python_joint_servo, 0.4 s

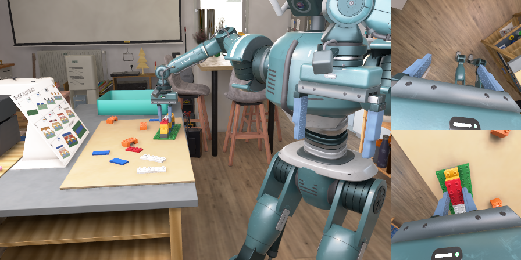R joints 70 129 -101 88 -75 64 90, 60 -690 85, 0 -1 -100, 70 -71 0, 31. L joints 113 60 -90 110 -72 104 -128, 402 272 302, 1 -1 -100, 0 -100 1, 110. Torso joints 387. Base. Camera 921 552 487, -61 -74 -29, -77 64 -2
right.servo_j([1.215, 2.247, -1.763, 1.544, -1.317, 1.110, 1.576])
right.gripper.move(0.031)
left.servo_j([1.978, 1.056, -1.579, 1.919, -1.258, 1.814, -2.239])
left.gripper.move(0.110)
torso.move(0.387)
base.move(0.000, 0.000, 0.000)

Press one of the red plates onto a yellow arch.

right.servo_j([1.227, 2.247, -1.766, 1.543, -1.325, 1.115, 1.571])
right.gripper.move(0.046)
